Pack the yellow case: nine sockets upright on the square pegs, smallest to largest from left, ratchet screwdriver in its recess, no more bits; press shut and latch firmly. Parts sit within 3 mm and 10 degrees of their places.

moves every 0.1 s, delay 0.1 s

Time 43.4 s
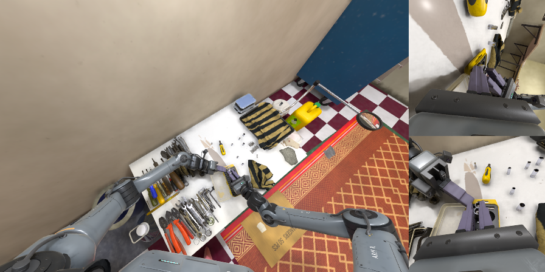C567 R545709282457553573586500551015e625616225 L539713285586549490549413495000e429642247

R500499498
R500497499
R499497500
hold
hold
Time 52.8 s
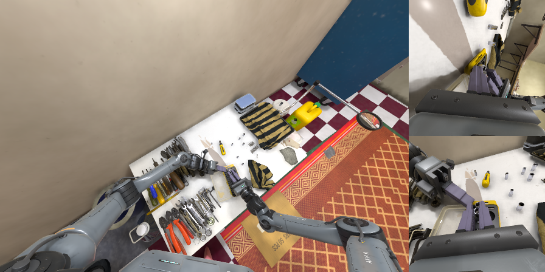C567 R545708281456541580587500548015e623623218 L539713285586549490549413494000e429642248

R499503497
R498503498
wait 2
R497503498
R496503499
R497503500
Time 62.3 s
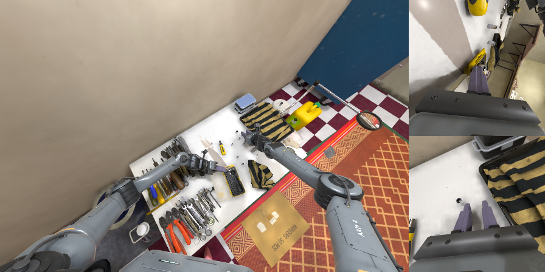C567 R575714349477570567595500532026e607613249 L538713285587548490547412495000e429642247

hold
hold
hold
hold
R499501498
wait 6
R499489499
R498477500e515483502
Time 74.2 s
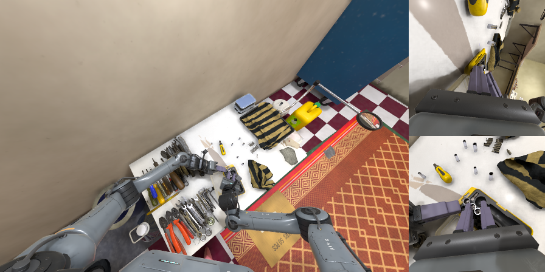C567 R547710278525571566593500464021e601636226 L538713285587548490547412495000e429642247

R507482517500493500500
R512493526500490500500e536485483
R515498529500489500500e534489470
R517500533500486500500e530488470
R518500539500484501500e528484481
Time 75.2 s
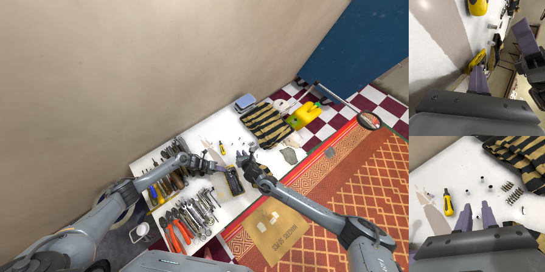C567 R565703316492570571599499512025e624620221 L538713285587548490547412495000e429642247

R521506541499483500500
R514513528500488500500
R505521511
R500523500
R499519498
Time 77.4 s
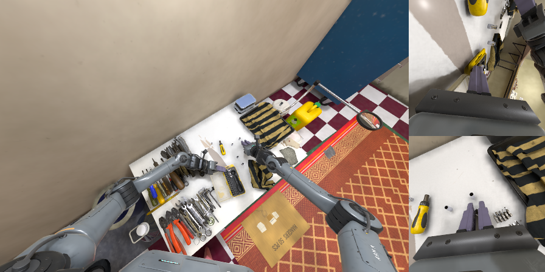C567 R572713332477570567595500533013e618621229 L538713285587548490547412495000e429642247

R497471497
R489464491
R477466481
R467472472
R462479468
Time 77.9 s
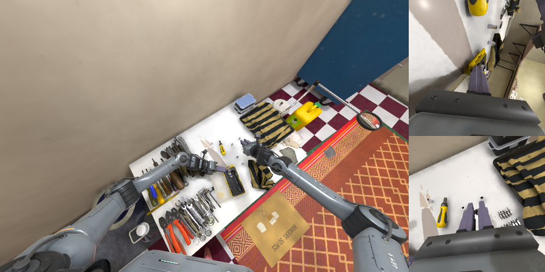C567 R564696324477571567595500532013e626615225 L538713285587548490547412495000e429642247

R460482467
R460482467
R461481467
R461481467
R461482467
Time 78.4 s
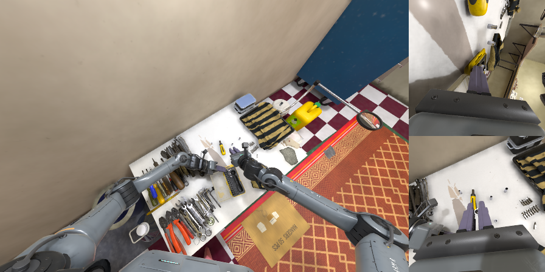C567 R542686306477570567595500532013e626617221 L538713285587548490547412495000e429642247

R463483469
R470486475
R478490482
R489495490
R496499496
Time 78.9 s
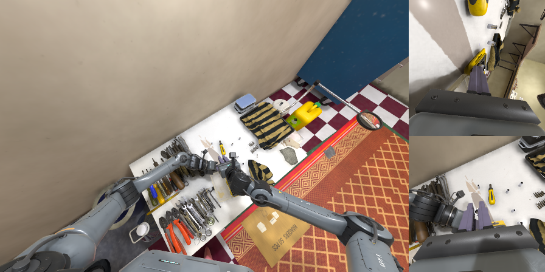C567 R529679295477571567595500532013e622622222 L538713285587548490547412495000e429642247

hold
hold
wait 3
R506508492501500502500
R513516485501501503500
R521523477502501504500
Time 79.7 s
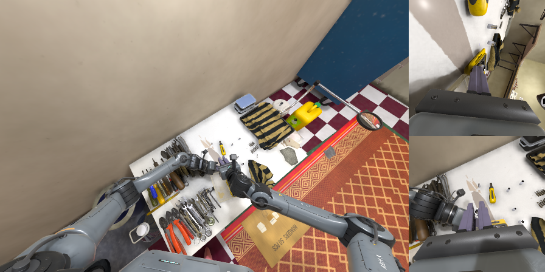C567 R531682292476569568595502532013e624621219 L538713285587548490547412495000e429642247

R525527472503502505500
R528530470503502506500
R527529470503502506500
R524527473503501505500
R520525477502501504500
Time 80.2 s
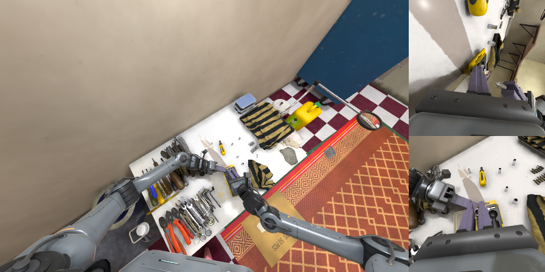C567 R546697277471563572595510530013e630618205 L538713285587548490547412495000e429642247

R512523485501501503500
R504521493
R498517498
R497513499
R498509499
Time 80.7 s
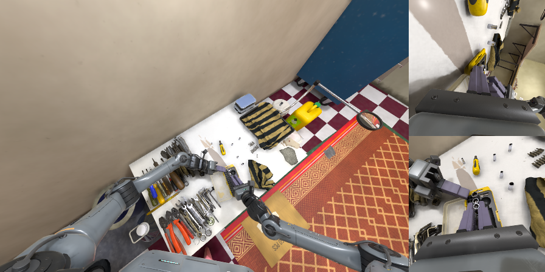C567 R549707274470561573595512529013e628621202 L538713285587548490547412495000e429642247

R500505499
R501502498500500501500
R501501498
R499502499499500498500
R495502500498500496500
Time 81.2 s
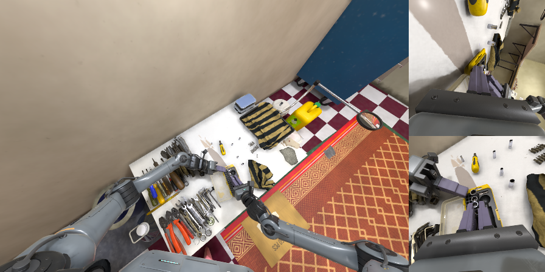C567 R549709273470562573595512529013e628622202 L538713285587548490547412495000e429642247

R494503501495500491500e495503511
R494504501493500487500
R495505500495500491500
R498504500499500497500
hold
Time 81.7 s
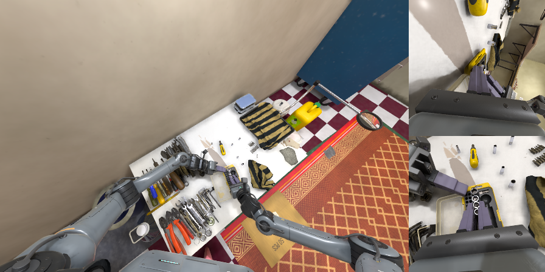C567 R547710274480570568596500528013e626623206 L538713285587548490547412495000e429642247

hold
R499501499
hold
R499501499500500500510
R499501499500500500507
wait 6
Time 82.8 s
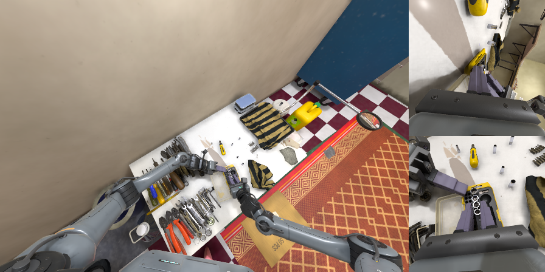C567 R547710274480570568596500528020e626624206 L538713285587548490547412495000e429642247

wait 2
R501489500499500500504
R505478504
R516482518500503500500
R526492530500505500500
R531497535500506500500
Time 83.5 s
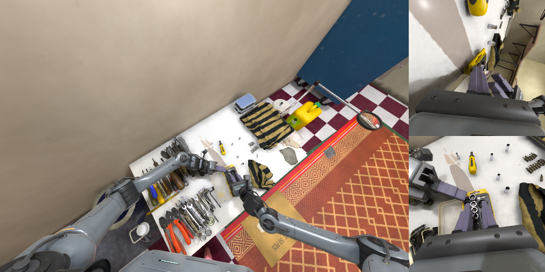C567 R552704280482570569597500525024e630618208 L538713285587548490547412495000e429642247

R532500535500506500500
R529506531499505500500
R524512526499504500500
R513517515
R503520503500501500500
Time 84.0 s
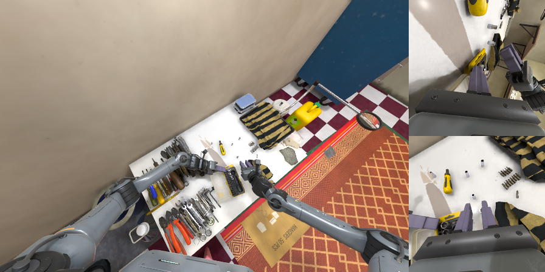C567 R568707297489571570599500516024e630616212 L538713285587548490547412495000e429642247

R499518497
R499514497
hold
R500503499
hold
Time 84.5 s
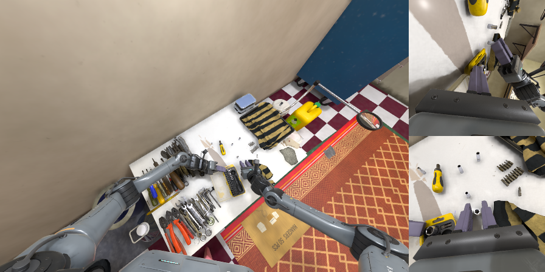C567 R568714297489571570599500516024e628620212 L538713285587548490547412495000e429642247

hold
hold
hold
hold
R499500499500500500476
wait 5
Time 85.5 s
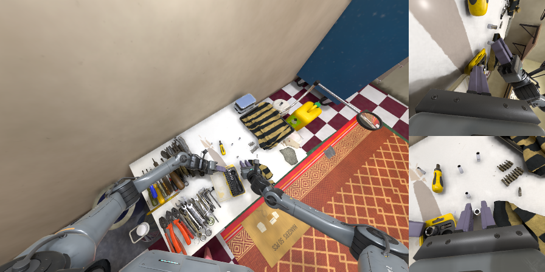C567 R568714298489571570599500516012e627620212 L538713285587548490547412495000e429642247

hold
hold
R500500498
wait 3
R499487499
R497473499
R490465499500499500500
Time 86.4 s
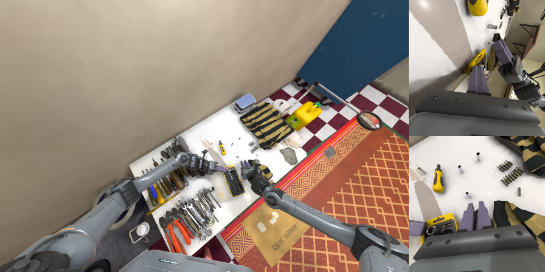C567 R568709297489571570599500516011e630617212 L538713285587548490547412495000e429642247

R478463498500497500500
R465467496500495500500
R457473496500495500500e495502513
R454476496500494500500
R454476496500494500500
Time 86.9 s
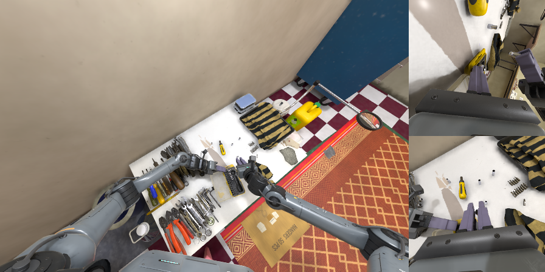C567 R551692296484571569597500523011e629616216 L538713285587548490547412495000e429642247

R456476496500495500500
R459478497500495500500
R467483497500495500500
R477488497
R488494498
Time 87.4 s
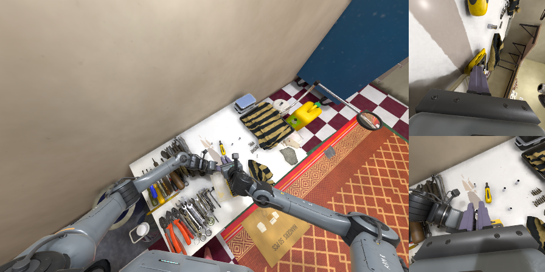C567 R530680295478571567595500532011e623620223 L538713285587548490547412495000e429642247

R496498498499499500500
hold
hold
hold
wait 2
R507508491501502502500
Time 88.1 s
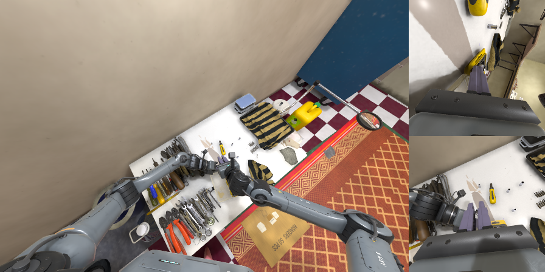C567 R528679295477571566594500533011e622620223 L538713285587548490547412495000e429642247

R514516482502503503500
R522523473502504505500
R526526468502505506500
R529528466503506506500
R528529466503506505500
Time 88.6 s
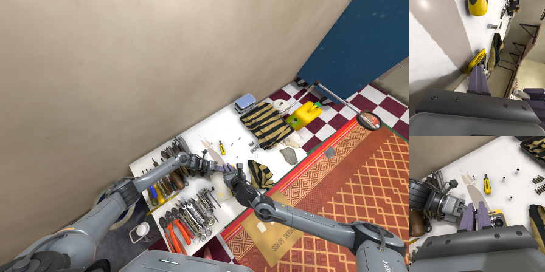C567 R539689283476567570596507526011e628619211 L538713285587548490547412495000e429642247

R526528468502506505500
R522525473502505505500
R514523482501503503500
R505521490500502502500
R499518497500501501500
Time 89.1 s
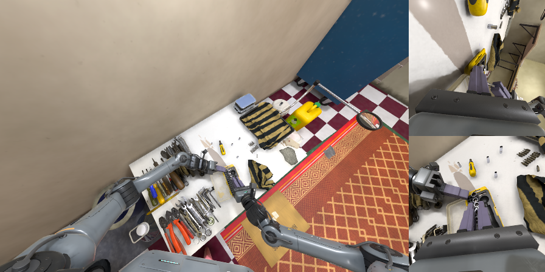C567 R551703270477563574597514518011e629621202 L538713285587548490547412495000e429642247

R497514499
R498509500
R500505499
R502502498
R502502497
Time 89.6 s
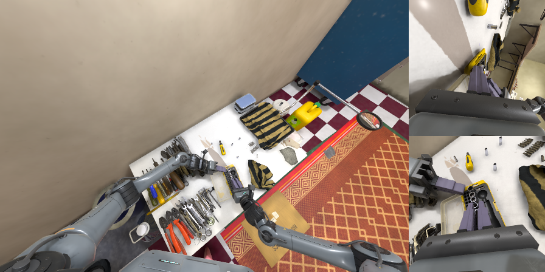C567 R550709270477562575597514518011e627623202 L538713285587548490547412495000e429642247

R498502498499500499500
R495502500498500496500
R493503501495500491500
R493504501493500487500
R495505500495500491500
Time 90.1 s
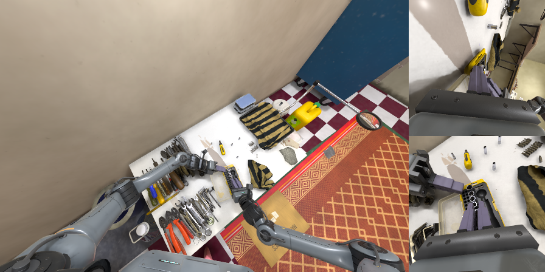C567 R550709270484568572598505517011e625625204 L538713285587548490547412495000e429642247

hold
hold
hold
R499501498500499500510
R499501498500499500507
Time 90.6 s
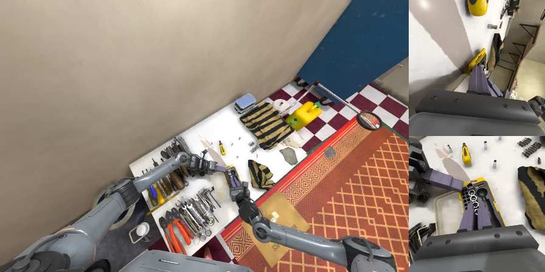C567 R549710270487570570599500517011e624626204 L538713285587548490547412495000e429642247

hold
hold
hold
hold
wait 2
R501487503500500500504
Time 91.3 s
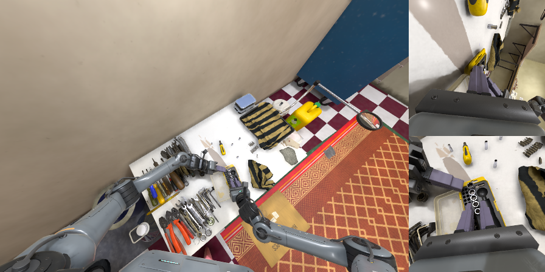C567 R549710270487571570598500518018e624626204 L538713285587548490547412495000e429642247

R503476510
R507482527500499500500e511485514
R510493543500497500500
R513498552500496500500
R514500552499496500500
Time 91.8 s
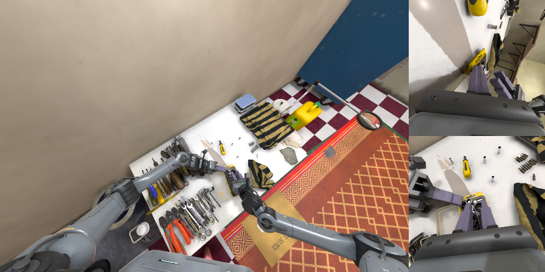C567 R552703285485570570598500520022e628619212 L538713285587548490547412495000e429642247

R513500550499497500500
R512500551500497500500
R513500551500496500500
R513500551500496500500
R513500551500497500500
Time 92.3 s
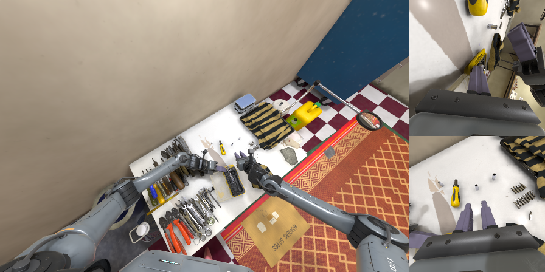C567 R560703314481570568596500527022e625616224 L538713285587548490547412495000e429642247

R512501550499497500500
R512503548499497500500
R511506544500497500500
R507515527
R502522509500499500500
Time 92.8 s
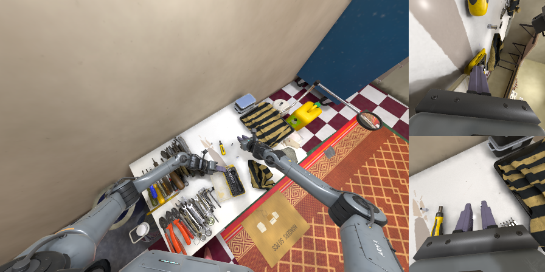C567 R566705340477571567595500532022e615617238 L538713285587548490547412495000e429642247

R500523498
R500517497
R500509498
hold
hold
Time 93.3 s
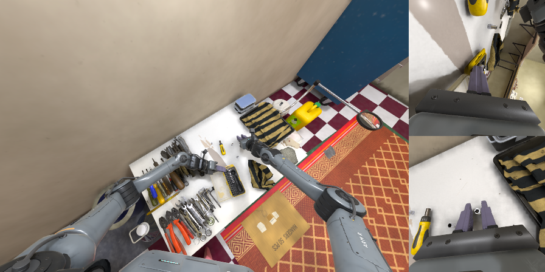C567 R567714341476571567594500533022e611621239 L538713285587548490547412495000e429642247

hold
hold
hold
hold
R499500499500500500478
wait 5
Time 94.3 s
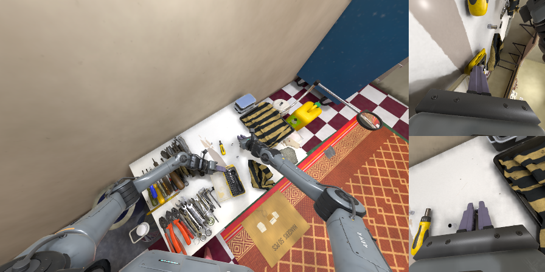C567 R567713341477571567594500533010e611621239 L538713285587548490547412495000e429642247

hold
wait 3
R500488499
R499475497
R494467491
R485467482
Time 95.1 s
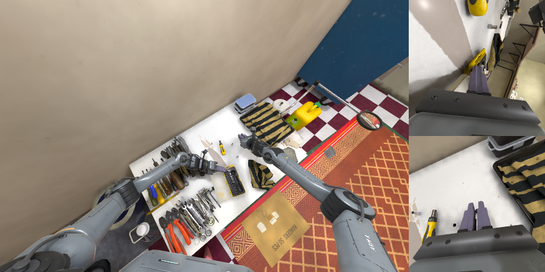C567 R566704340477571567595500533010e617617237 L538713285587548490547412495000e429642247

R477473473
R472481466
R470484463
R470484464
R470485464
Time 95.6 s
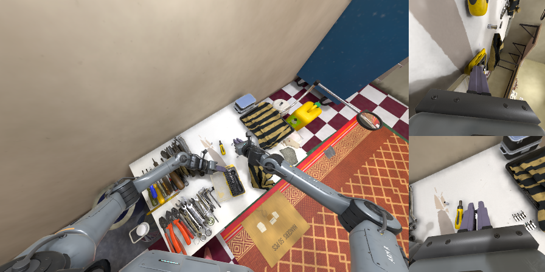C567 R552692322477571567595500533010e624614230 L538713285587548490547412495000e429642247

R470484464
R470485463e502500495
R471485464
R471484465
R472485467
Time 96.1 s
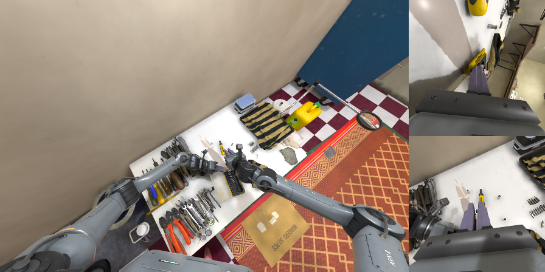C567 R536683303477571567595500533010e625616226 L538713285587548490547412495000e429642247

R478489473
R485493481
R492496490
hold
R499500499
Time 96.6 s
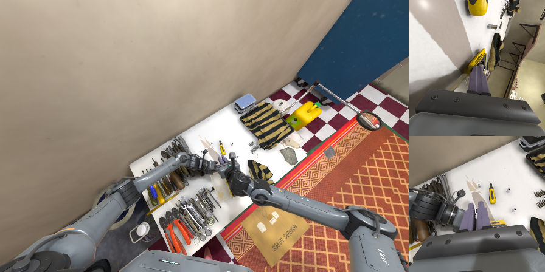C567 R529679295477571567594500533010e623618226 L538713285587548490547412495000e429642247

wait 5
R505506491501497501500
R511513483502494502500
R518518475502490503500
R522522470503488504500
R523524467503487505500
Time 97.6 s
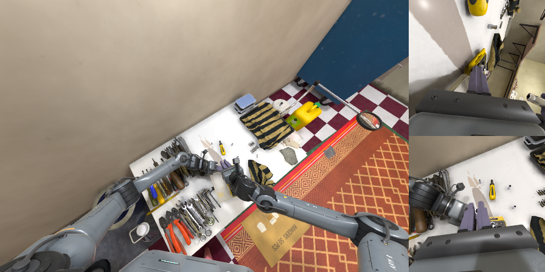C567 R534685287467568565590502543010e631613217 L538713285587548490547412495000e429642247

R523524467503487504500
R523524467503487504500
R522523467503487504500
R520521471503488504500
R516520476503490504500
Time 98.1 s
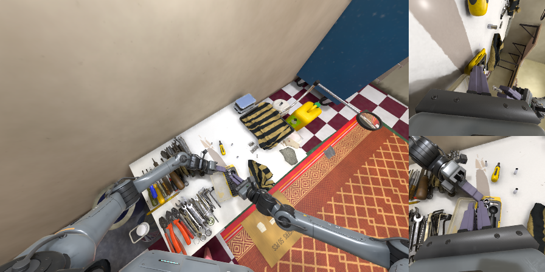C567 R547698270447561559577506564010e638606205 L538713285587548490547412495000e429642247

R508519485501494502500
R501518494
R497515499500499500500
R497512500
R499508499
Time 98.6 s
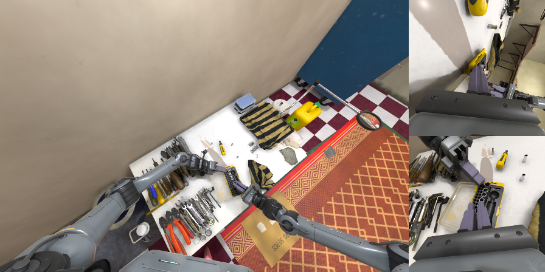C567 R551707265440558555571506570010e636610205 L538713285587548490547412495000e429642247

R500504499
R501502498
R502502498
R499502499499500499500
R496502500498500496500
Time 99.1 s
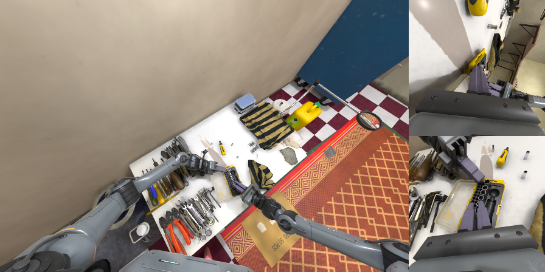C567 R551709265440558555571506570010e636610205 L538713285587548490547412495000e429642247

R494503501495500490500
R493505501493500487500
R495505500495500491500
R498506498
hold
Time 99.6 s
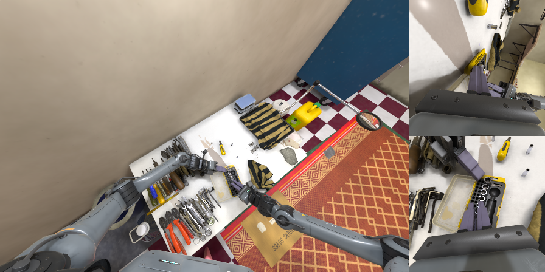C567 R549710266451571550572501570010e635610208 L538713285587548490547412495000e429642247

R500501498500500500500
hold
hold
R499501498500500500510
R499501498500500500507
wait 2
R499500499
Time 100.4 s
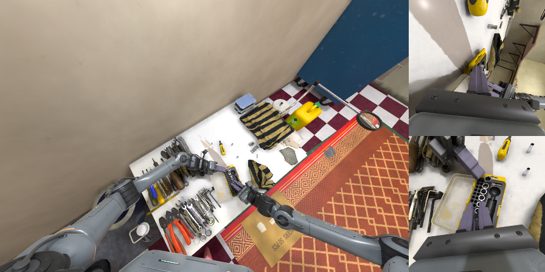C567 R549711265450571551572500570020e635610208 L538713285587548490547412495000e429642247

hold
hold
hold
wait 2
R500488501500501500504
R500478506
